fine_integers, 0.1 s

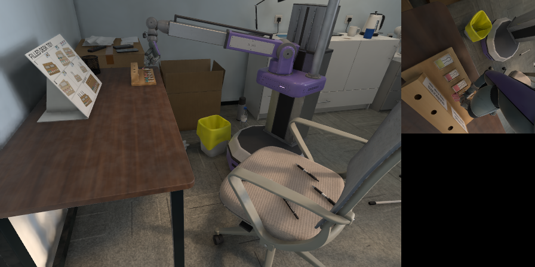R 742 -444 827, 76 18 -62, -65 25 -72, 0, tips 22 45 120, 21 57 121, 6 36 87, -9 31 78, -19 33 70. Base. Camera 1313 907 1229, -50 -69 -52, -82 58 3
74210,-44435,82747,-14713,17549,-4997,0,2241,4492,11981,2123,5671,12142,635,3647,8687,-866,3120,7828,-1860,3262,7041,0,0,0

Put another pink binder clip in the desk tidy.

74169,-44383,81714,-14725,17567,-5064,0,2352,5132,11691,2113,5129,12007,610,3651,8644,-870,3102,7793,-1744,3285,7127,14,-8,-1
